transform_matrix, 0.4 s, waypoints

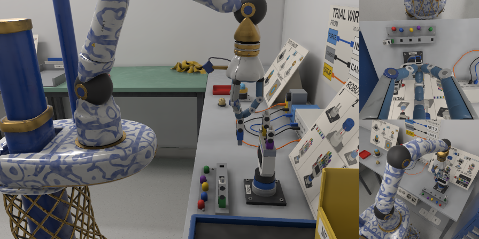R 483 -132 1023, -4 3 -100, 58 82 0, 6, tips 0 -12 146, 10 7 147, -7 4 146. Base. Camera 378 -903 1311, -7 93 -37, 100 6 -4
matrix: -0.816 0.577 -0.036 0.483 0.577 0.817 0.028 -0.132 0.046 0.002 -0.999 1.023; gripper: 0.006; thumb: 0.000 -0.012 0.146; index: 0.010 0.007 0.147; middle: -0.007 0.004 0.146
base: 0.000 0.000 0.000

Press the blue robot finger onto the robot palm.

matrix: -0.810 0.584 -0.054 0.534 0.583 0.812 0.033 -0.176 0.063 -0.005 -0.998 1.059; gripper: 0.001; thumb: 0.000 0.000 0.139; index: -0.006 -0.003 0.136; middle: 0.007 -0.004 0.136
